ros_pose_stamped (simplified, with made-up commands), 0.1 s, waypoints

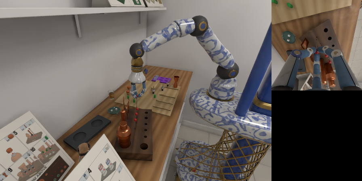R 448 384 184, 1 1 -100, -86 51 0, 8, tips 0 -10 146, 10 6 146, -12 6 146. Base. Camera 44 969 616, 50 -71 -49, -82 -57 -1
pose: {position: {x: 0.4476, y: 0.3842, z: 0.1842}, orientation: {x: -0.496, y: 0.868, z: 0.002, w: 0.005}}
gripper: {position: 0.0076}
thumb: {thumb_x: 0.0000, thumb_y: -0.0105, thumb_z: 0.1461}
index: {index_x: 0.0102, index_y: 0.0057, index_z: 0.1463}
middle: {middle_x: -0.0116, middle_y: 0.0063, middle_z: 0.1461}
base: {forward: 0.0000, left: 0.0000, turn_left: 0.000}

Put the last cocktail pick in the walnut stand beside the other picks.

pose: {position: {x: 0.4478, y: 0.3830, z: 0.1832}, orientation: {x: -0.496, y: 0.868, z: 0.002, w: 0.006}}
gripper: {position: 0.0000}
thumb: {thumb_x: 0.0000, thumb_y: -0.0037, thumb_z: 0.1428}
index: {index_x: 0.0003, index_y: 0.0003, index_z: 0.1411}
middle: {middle_x: -0.0018, middle_y: 0.0010, middle_z: 0.1408}
base: {forward: 0.0000, left: 0.0005, turn_left: 0.000}
